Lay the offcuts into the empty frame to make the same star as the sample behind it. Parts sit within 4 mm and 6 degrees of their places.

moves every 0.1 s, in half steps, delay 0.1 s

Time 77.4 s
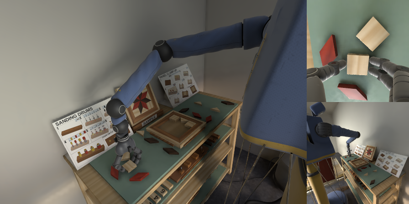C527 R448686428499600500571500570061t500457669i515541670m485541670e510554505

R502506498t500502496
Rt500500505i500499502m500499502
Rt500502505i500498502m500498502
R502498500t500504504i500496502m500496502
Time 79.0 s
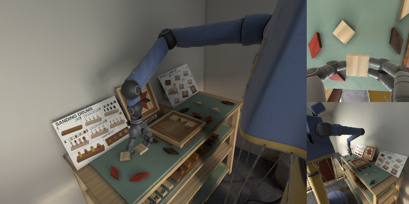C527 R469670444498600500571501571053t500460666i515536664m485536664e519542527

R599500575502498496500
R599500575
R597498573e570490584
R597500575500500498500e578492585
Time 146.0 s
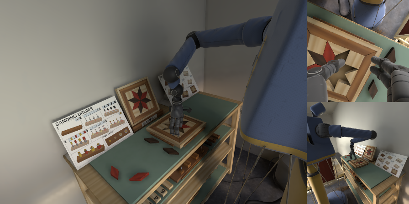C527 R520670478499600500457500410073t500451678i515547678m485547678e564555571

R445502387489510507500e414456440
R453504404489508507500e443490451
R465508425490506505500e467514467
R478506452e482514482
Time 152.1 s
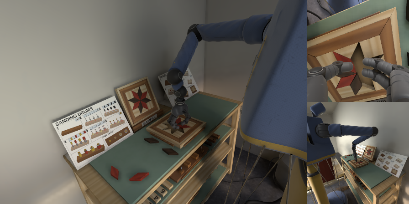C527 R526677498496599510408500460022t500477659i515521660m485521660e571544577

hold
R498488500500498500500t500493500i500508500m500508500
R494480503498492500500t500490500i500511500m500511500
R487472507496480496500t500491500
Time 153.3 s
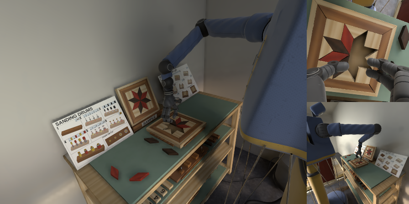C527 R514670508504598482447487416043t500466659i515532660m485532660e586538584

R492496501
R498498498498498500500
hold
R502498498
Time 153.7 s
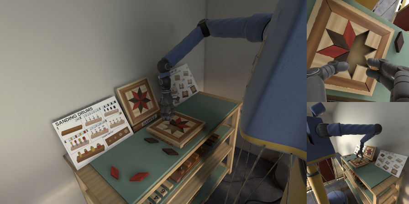C527 R512669509505597475456480413043t500466659i515532660m485532660e588538585

hold
Rt500498500i500503500m500503500
R499498492t500495507i500511513m500511513
R498498480502500500500t500488516i500514517m500514517e484498497
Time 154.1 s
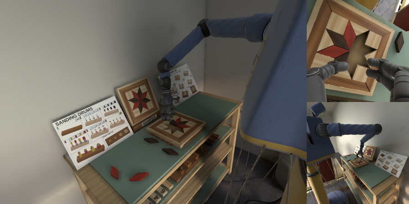C527 R512669509505597475455480413044t500466659i515533660m485533660e589538585

R495500450510500501500t500488516m500510514e458496482
R493500418518500504500i500504506m500504506
R489496401525500506500t500496504e407514454
R492502396527502506500t500499500e392518440
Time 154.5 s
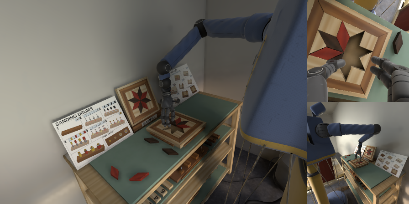C527 R510670501503598481456485412072t500452676i515547677m485547677e580537582

R490500396527502506500e383512428
R488498387518502504500e384512420
R488504373506502503500e398526419
R488502369497504506500e426532437
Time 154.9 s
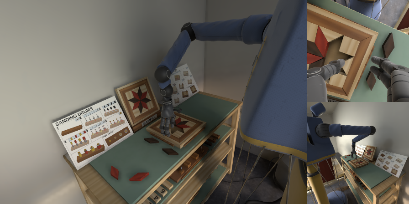C527 R508671479500600498455498411073t500452677i515547678m485547678e555541567

R488502375489504507500e449536450
R492502396488502505500e464532463
R493502418492502505500e469526465
R495502448e480516478
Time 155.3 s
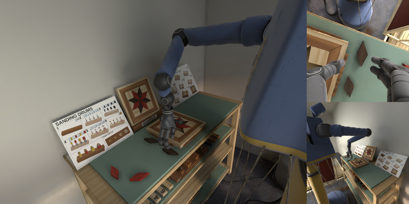C527 R505671454496600494453492412073t500452677i515547678m485547678e541547554

R498500474
R499498490
R502498496
hold
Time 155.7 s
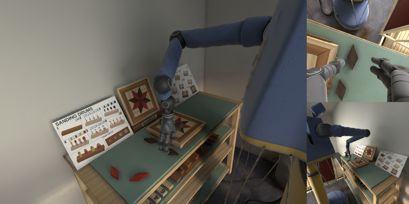C527 R504672447494600492452491413073t500452677i515547678m485547678e538548550

hold
R502514498
R502530498500498500500
R502536498
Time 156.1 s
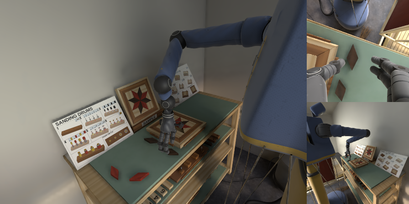C527 R504673447494600492452490413073t500452677i515547678m485547678e538549550

R500532496
R500522496
R500512496
R497504490
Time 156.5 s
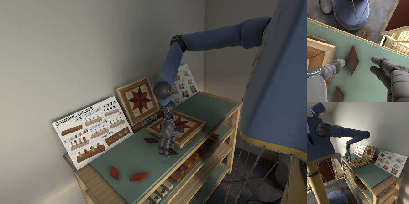C527 R504680447495600492453490412073t500452677i515547678m485547678e538555550

R495500484
R492498481
R492496481t500504495i500496495m500495494e489496489
R495486486t500509489i500488483m500487482
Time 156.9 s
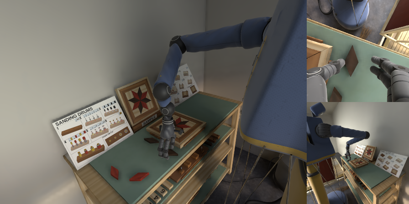C527 R503681445495600492453490412073t500452677i515547678m485547678e537556548

R500478498502500500500t500512484i500488483
R511494515510500495500t500510489i500497496m500498497
R517514527517500490500t500501500m500502504
R512518519513500493500t500495504i500498497m500498497
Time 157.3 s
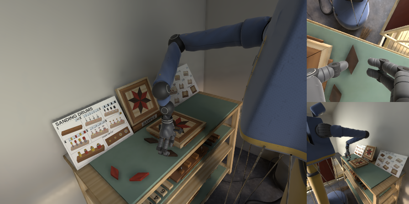C527 R504679445496600494453493412048t500464662i515535663m485535663e534553546

R503510506t500498498i500497494m500497494
Rt500503494i500497495m500497495
R502498498502500500500t500502497i500502500m500501500
Rt500504497i500498499m500498499
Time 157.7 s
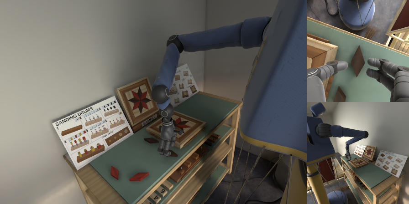C527 R505682448499600500453499412047t500463661i515533660m485533660e532554543

Rt500501500i500499499m500499499
Rt500500502i500497499m500497499
R500506498500502500500t500498501i500500501m500500501
R502516500t500501499i500498500m500499500
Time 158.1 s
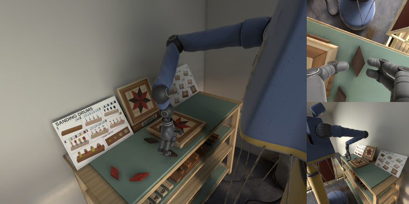C527 R505682448499600501453500412044t500465660i515532660m485532659e532553543

R502522500500502500500t500499498i500501500m500501500
R500520498500502500500t500500499i500499499m500499499
R500514498i500499500m500499500
R502506498t500508499i500491500m500491500
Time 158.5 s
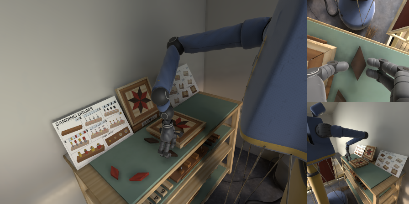C527 R505686448499600500451500413045t500465659i515532660m485532660e532557543

Rt500511500i500490501m500490501
Rt500506500i500495500m500495500
Rt500498500m500499500
Rt500501498i500498498m500498498
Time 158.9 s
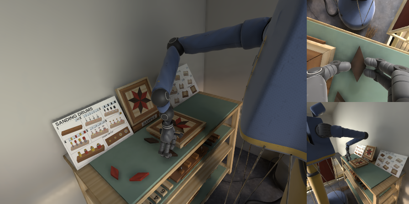C527 R505686448499600500451500413032t500471659i515525661m485526661e533557543

Rt500503498i500496498m500496498
Rt500505498i500496498m500496498
hold
R502494496t500507498i500494498m500494498
R502486496e498488500
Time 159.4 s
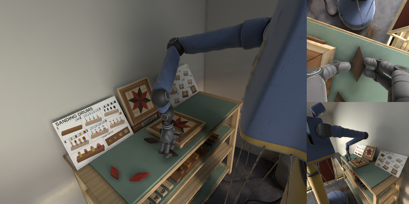C527 R505687448499600500451500413032t500470658i515525660m485525660e533557543

R500470498e498474504
R503454508500504500500
R513436529500512500500
R525432554500522500500
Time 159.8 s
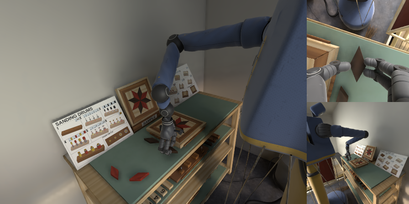C527 R506680450499600500449500414032t500470659i515525660m485525660e533553544

R538448587500534498500e574464582
R548474610502542498500e593472596
R551490620502544500500e605484593
R551500616506544501500e604496585
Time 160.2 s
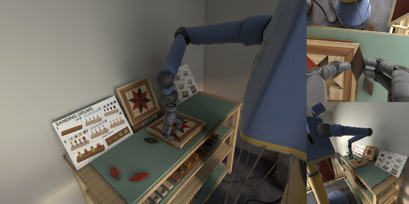C527 R514671469499600501429500429032t500470659i515525660m485525660e547545559

R550508610511544505500e595500570
R545516598513540507500e579504551
R535520575511530505500e562506539
R525520552506520503500e547506526
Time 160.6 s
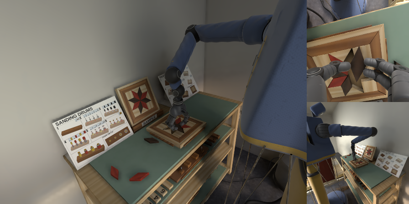C527 R524674492496600507412500453032t500470659i515525660m485525660e566544574

R513514527504512502500e528508516
R505510510
hold
hold
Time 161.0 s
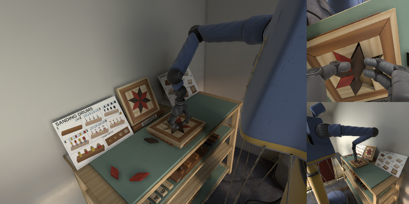C527 R526677498496599509408500460032t500470659i515525660m485525660e572546577

hold
R502502498
R502508500502498500500
R502512500
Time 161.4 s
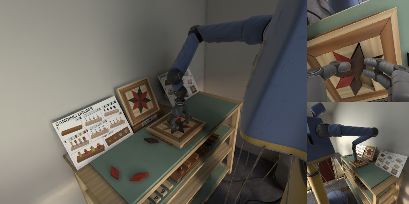C527 R526677498496599510408500460032t500470659i515525660m485525660e572546577

R502512496
R503508490
R503502486
R503502490496500498500
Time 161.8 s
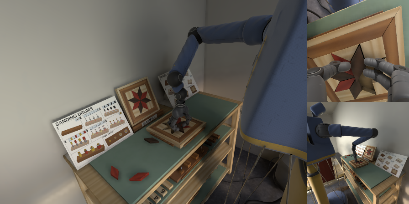C527 R526680497496599510409500459032t500470659i515525660m485525660e571548577

R502504496490500497500
R502508502486500495500
R504508504488500495500t500505498i500496499m500496499
R504504502492500497500t500502499i500499499m500498499
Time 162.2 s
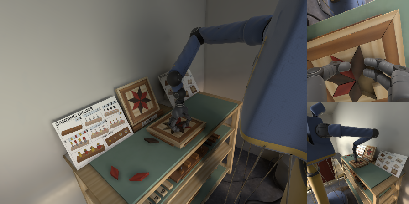C527 R527682497499600503409500459032t500470659i515525660m485525660e575550578

Rt500499500i500501500m500501500
Rt500497500i500502500m500502500
Rt500496500i500504500m500504500
Rt500498500i500505500m500505500
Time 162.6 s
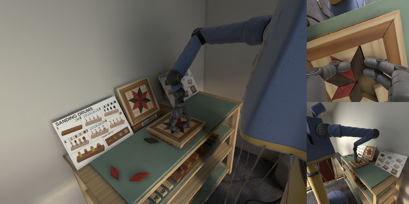C527 R527682497499600500409500459035t500469659i515526660m485526660e578550580

Rm500503500
Rt500501500
hold
hold
hold
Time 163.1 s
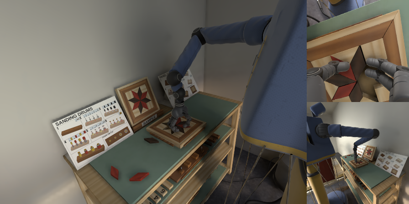C527 R527682497499600500409500459039t500468659i515530660m485529660e578550580

hold
R495486492
R487476487t500498500i500502500m500503500
R465466469
R443462451500498500500e434478464
R422468433500496498500e411482448
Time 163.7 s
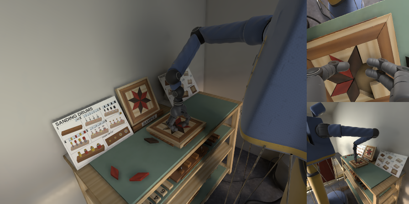C527 R524678494499600500409499459042t500467659i515531660m485531660e575549578

R406480422500496500500e404496437
R402492417500496500500e403504431
R404496418e409506428
R402496419500498502500e412510422
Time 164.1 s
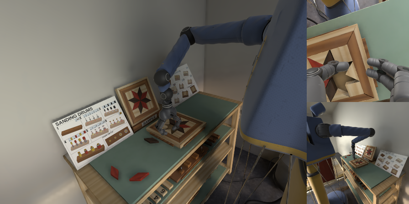C527 R505674479500600500410500457043t500466659i515532660m485532661e554546565

R402496417500496502500e418512421
R402498417e420508415
R402498417500496502500
R402496419
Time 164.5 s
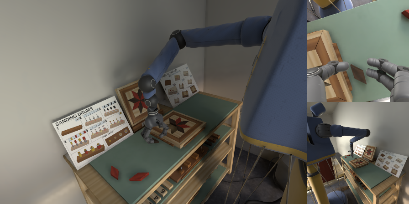C527 R485674463500600500411501455043t500466659i515532660m485532661e535547548

R402496419500496502500
R402496419e439504407
R402496419500496504500e439500399
R402498419e444506397
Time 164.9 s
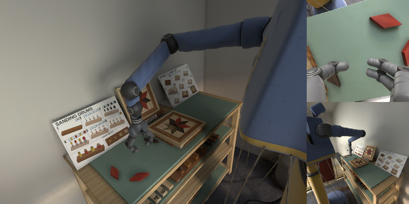C527 R464674446501600500412501453043t500466659i515532660m485532661e521549528

R404500418500496504500e448510392
R406502420e454510390
R413508426500496502500e460514389
R428510440
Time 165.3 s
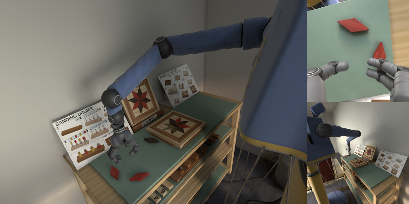C527 R443674429500600500413500451043t500466659i515532660m485532661e509550505

R448512457
R470510477
R487506489
R496502496
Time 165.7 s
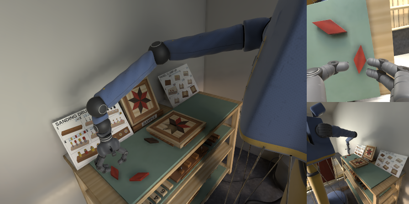C527 R431677419501600500414501450043t500466659i515532660m485532661e505553489

hold
R502498500
hold
hold
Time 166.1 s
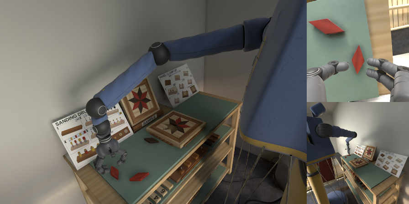C527 R430677418500600500414500450043t500466659i515532660m485532661e504553488

hold
R504498500
hold
hold
R502498500
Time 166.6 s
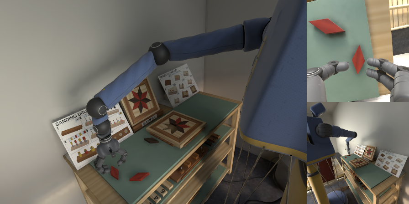C527 R431677419500600500414500450043t500466659i515532660m485532661e505553489

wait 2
R502516498
R502536498
R502542498
R502532500t500506500i500495500m500495500
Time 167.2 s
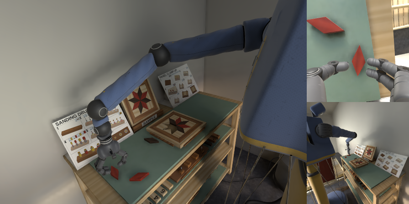C527 R431681418500600500414500450043t500466659i515532660m485532661e505556488

R502518500t500507500i500490500m500489500
Ri500495500m500495500
Rt500503500i500495500m500494500
R502498500t500499499i500499499m500498499
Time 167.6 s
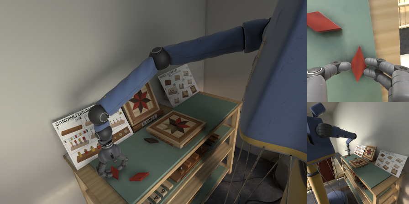C527 R430686419500600500414500450032t500471659i515526661m485526661e505559487

Rt500502498i500497498m500496498
Rt500504497i500495497m500495497
Rt500505498
R502494500t500507498i500494499m500494498
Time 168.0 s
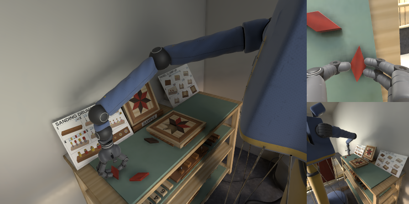C527 R431686419500600500414500450032t500471658i515525660m485525660e505559487

R502488500
R504472500t500507497i500495498e498480504
R506456503500498500500
R520438520500494500500
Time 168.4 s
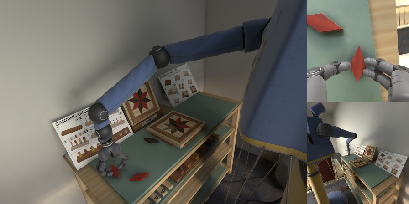C527 R431683419500600500414500450032t500471659i515525661m485525661e505557488

R538430541500492500500
R559444571500488500500
R576468589500482498500e536466609
R586488603500480498500e545474614
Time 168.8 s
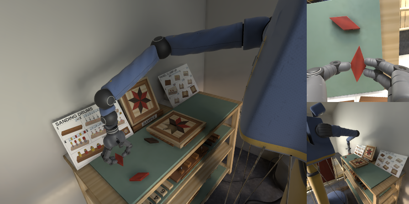C527 R438672427499600500417499445032t500471659i515525660m485525661e508548502

R588494602500480498500e550480612
R590500602500478498500e556486609
R590500602500478498500e562486607
R588498602500480498500e568486604
